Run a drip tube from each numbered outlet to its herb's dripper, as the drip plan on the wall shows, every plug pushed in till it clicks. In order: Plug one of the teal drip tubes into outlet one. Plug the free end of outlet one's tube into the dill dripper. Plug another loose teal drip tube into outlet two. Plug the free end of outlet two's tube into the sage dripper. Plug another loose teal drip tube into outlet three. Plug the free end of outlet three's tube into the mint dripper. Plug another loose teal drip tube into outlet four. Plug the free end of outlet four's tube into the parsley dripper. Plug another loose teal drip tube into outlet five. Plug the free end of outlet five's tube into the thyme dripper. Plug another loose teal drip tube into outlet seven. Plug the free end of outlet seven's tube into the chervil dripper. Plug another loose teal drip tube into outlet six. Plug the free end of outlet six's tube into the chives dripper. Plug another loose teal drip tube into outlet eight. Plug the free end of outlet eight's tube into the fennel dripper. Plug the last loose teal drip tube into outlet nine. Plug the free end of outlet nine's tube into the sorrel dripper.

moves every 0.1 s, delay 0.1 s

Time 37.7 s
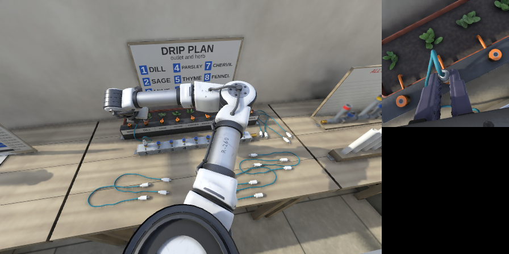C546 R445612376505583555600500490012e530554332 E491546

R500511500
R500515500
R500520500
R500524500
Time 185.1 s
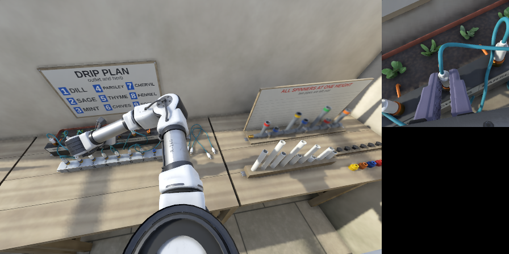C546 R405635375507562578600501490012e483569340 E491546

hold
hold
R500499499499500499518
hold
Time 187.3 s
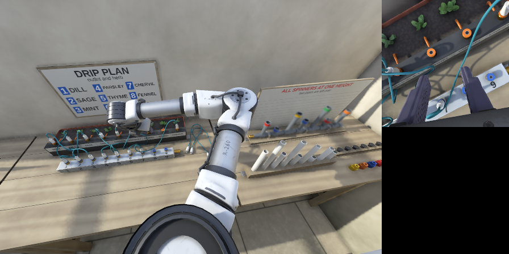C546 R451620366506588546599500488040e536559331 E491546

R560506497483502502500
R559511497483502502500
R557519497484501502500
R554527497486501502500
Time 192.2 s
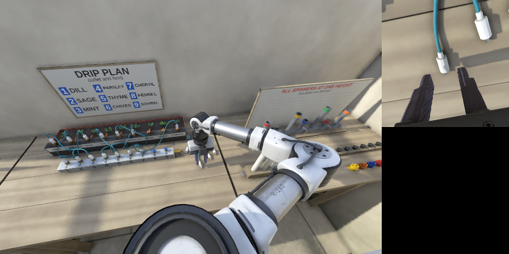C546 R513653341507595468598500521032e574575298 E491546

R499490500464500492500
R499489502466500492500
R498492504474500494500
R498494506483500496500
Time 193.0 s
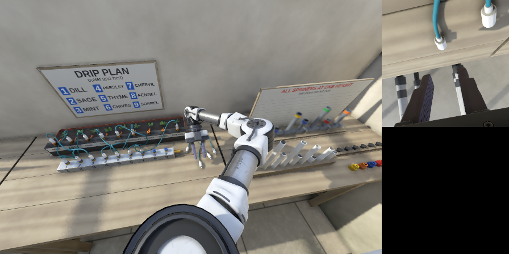C546 R512647343517557419598500520032e550579323 E491546

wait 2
R502510498e497491502
R503520496500501500500e495493504
R503524496e495502504
R501524497e497509501
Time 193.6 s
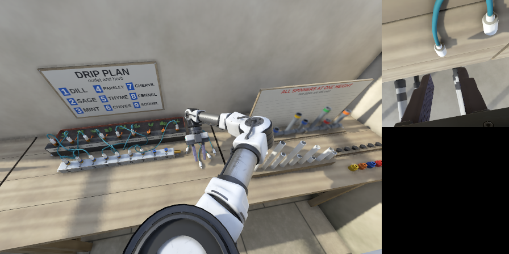C546 R513652342516557420598500520032e549578324 E491546

R501517499e498508500
R500512499
hold
hold
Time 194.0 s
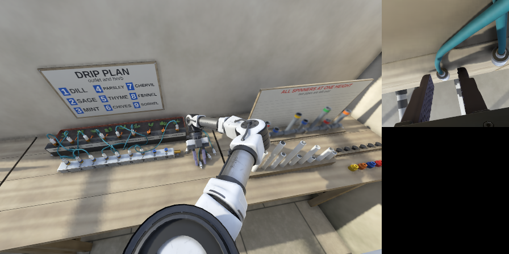C546 R513660341516557419598500519032e548582325 E491546

R500501500500500500468
hold
hold
hold
hold
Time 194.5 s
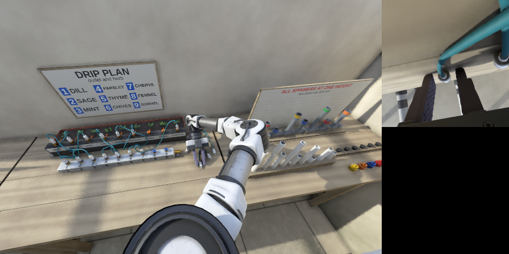C546 R513660341516557419598500520020e547582325 E491546

hold
hold
hold
R499487500504500501500
R495472501509501502500
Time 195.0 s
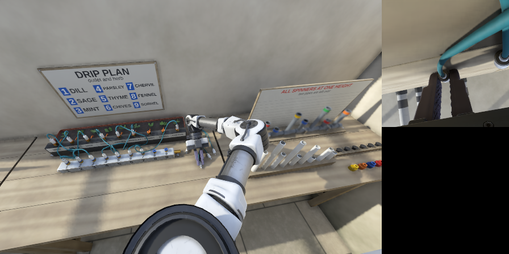C546 R513660341516557419598500519012e547582325 E491546

R485459504518501503500
R473457507526501505500
R460463510534501506500
R451473512538501507500
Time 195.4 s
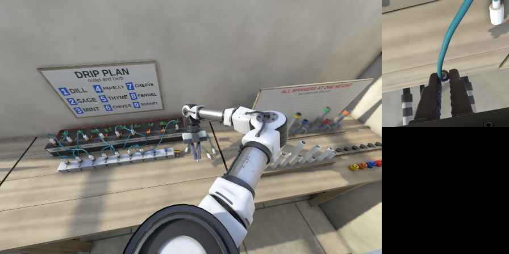C546 R507645343513576436598499519012e555567319 E491546

R447484513541501508500
R445493515542501508500
R442498517543501508500
R440501518542500508500
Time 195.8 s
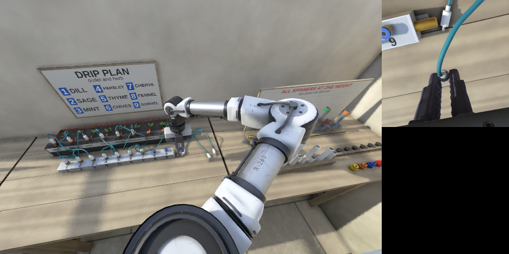C546 R485637349504599489598498517012e558554314 E491546

R439504517539500508500e472500523
R441507516535500507500e463514532
R456513512524500505500
R474517507514500503500
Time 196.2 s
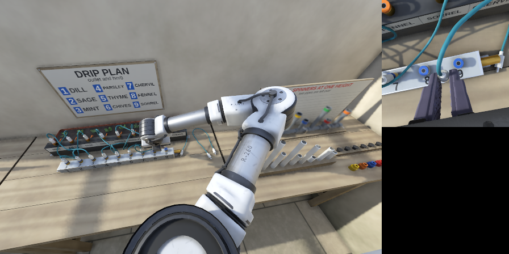C546 R460638356494590544599499517012e547552323 E491546

R489513503
hold
hold
hold
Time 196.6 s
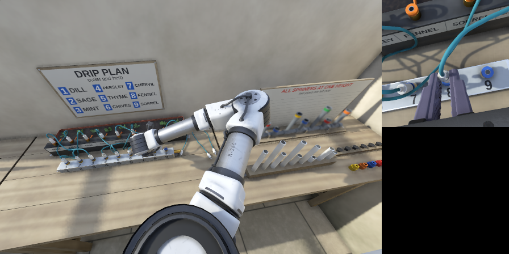C546 R453642357491583555599500517012e540558328 E491546

R500503499
R500505497
R500507498
R500508499
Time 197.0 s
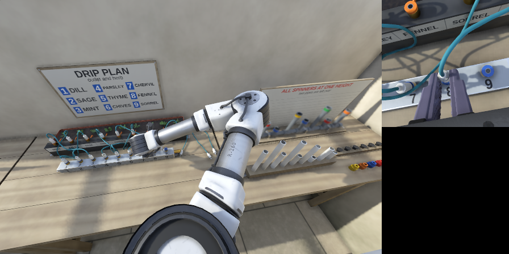C546 R453643357491583554599500517012e540559328 E491546

R500511500
R501515500
R501518500
R501522500
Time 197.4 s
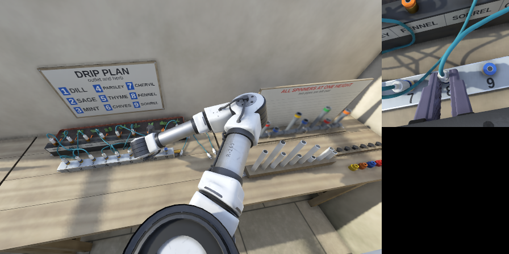C546 R453646357491583555599500517012e540561329 E491546

R501520500
R501518500
R501510500
R501502500
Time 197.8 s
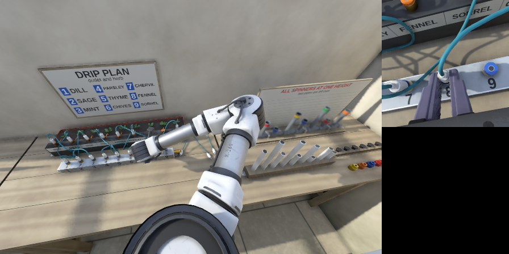C546 R452647357491581558599499517012e539563330 E491546

R501500500
hold
hold
hold
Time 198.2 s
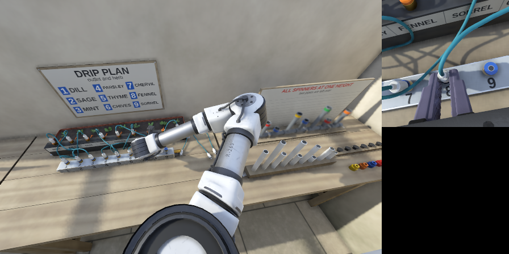C546 R453647357491583555599500517012e540561329 E491546

hold
R501500500500500500518
hold
hold
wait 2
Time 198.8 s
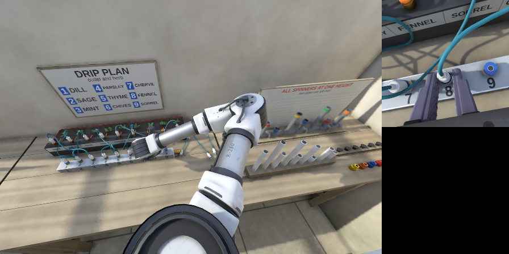C546 R453647357491583555599500517026e540561329 E491546

hold
hold
hold
R502488493
R506475487499501500500
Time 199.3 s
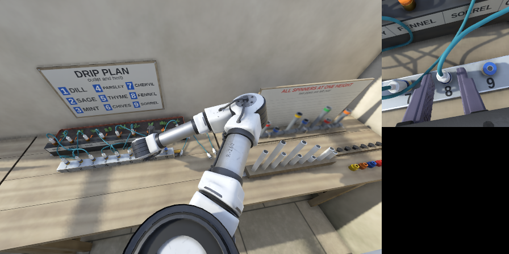C546 R453646356491583555599500517030e540561329 E491546

R520468493493505499500
R534469504485510498492e527472475
R544481514478514499500e529483474
R549496519474517500500e526497479
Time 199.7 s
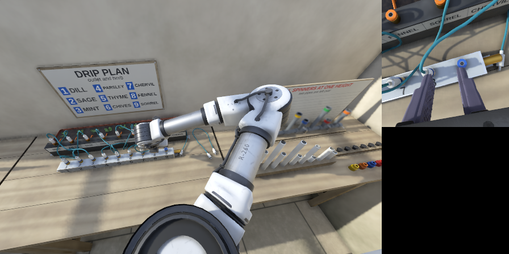C546 R463634355497590543600500507030e547551322 E491546

R550511520473517501500e520513487
R546521518475516502500e514521494
R535523513481512502500
R524519509488507502500
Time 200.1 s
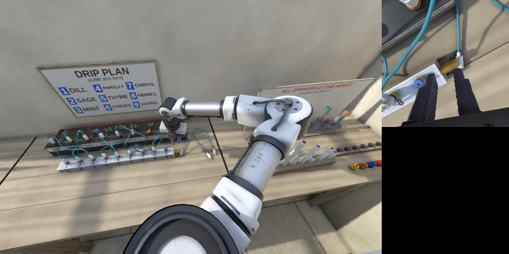C546 R484639363501600507598500483022e556554316 E491546

R512511504495503501500
hold
R500501500
hold
R500502500500500500496
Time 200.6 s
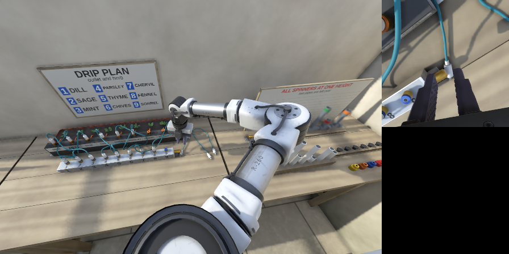C546 R488643365500600500598500479022e558559315 E491546

R501511501500501500500
R501521501500502500500
R501527501500503500500
R501527501500503500500
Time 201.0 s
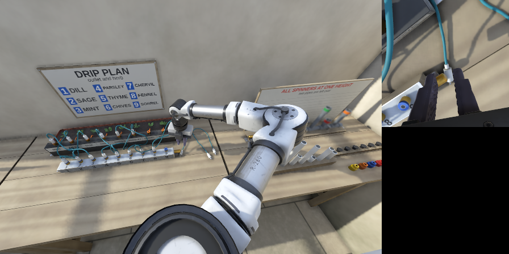C546 R489648365500600500597500477018e558562316 E491546

R501527500
R501525500
R501516500
hold
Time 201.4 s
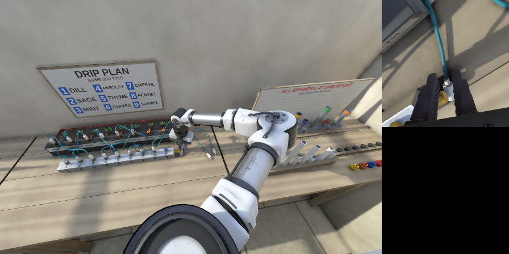C546 R489659365500600499597500475018e557568318 E491546

hold
R499500500501500500482
hold
R500500500
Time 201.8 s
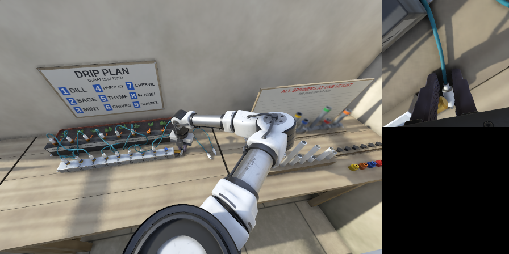C546 R489661365500600500597500475018e557568318 E491546

hold
hold
hold
hold
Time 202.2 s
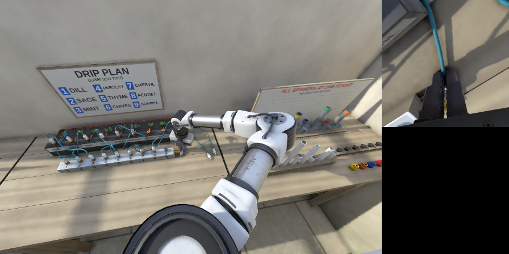C546 R489661365500600500597500475005e557568318 E491546

hold
R510495497
R520490492500499500500
R528487483500490500500
R531488475499479500500
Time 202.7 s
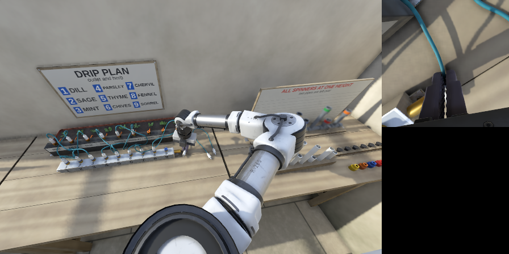C546 R494658363500600501597500477005e560566315 E491546

R532496470499473500500
R531504469499472500500
R524510475500480500500
R516512485500490500500
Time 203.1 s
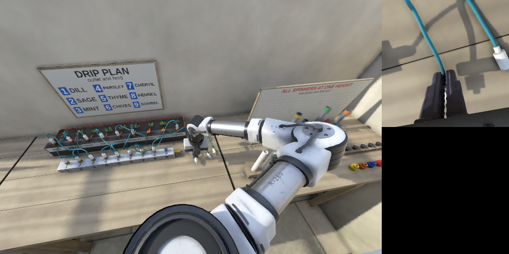C546 R508657350500600500599500514005e571562301 E491546

R508510493
R502505498500499500527
hold
hold
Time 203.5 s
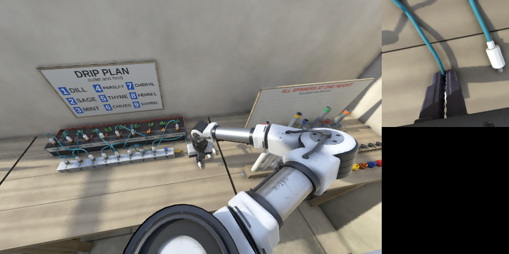C546 R510660347500600500598500520005e573563297 E491546

hold
hold
hold
hold
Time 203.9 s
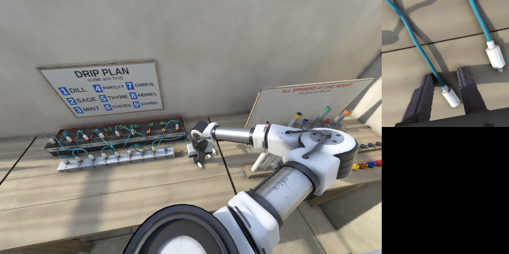C546 R510660347500600500598500520032e573563297 E491546

hold
R500488499499500499500
R500476499496500499500
R501476498483500497500
R501483497470500494500
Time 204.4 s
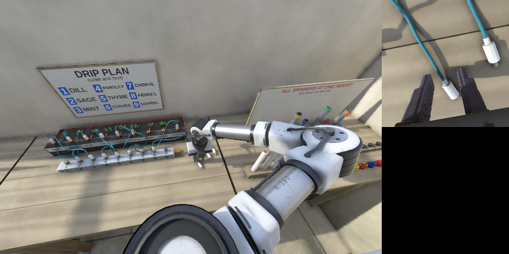C546 R510655347501600498598500520032e573560297 E491546

R499487497463500493500
R498489495461500492500
R500490493462499492500
R501492492464499493500
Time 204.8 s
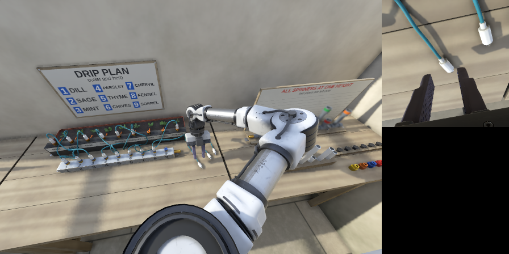C546 R511649346510586451598500519032e560562314 E491546

R502495490473500494500
R502498488483500496500
R503500491492500498500
R501500496
